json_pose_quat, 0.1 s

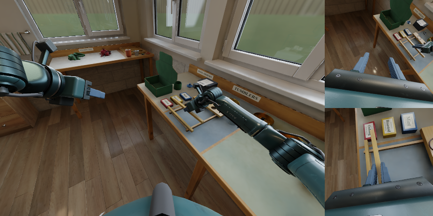R 647 -144 877, 52 33 -79, 54 -84 1, 12. L 445 230 1108, 73 -14 -67, -18 -98 0, 56. Base. Head 0 39. Camera 115 0 1317, 78 0 -63, 0 -100 0
{"right": {"position": [0.647, -0.144, 0.877], "rotation": [0.088, -0.907, -0.267, -0.313], "gripper": 0.012}, "left": {"position": [0.445, 0.230, 1.108], "rotation": [0.038, 0.911, -0.082, 0.402], "gripper": 0.056}, "base": [0.000, 0.000, 0.000], "head": [-0.001, 0.682]}

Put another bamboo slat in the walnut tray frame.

{"right": {"position": [0.635, -0.173, 0.904], "rotation": [0.109, -0.889, -0.325, -0.303], "gripper": 0.000}, "head": [0.000, 0.682]}
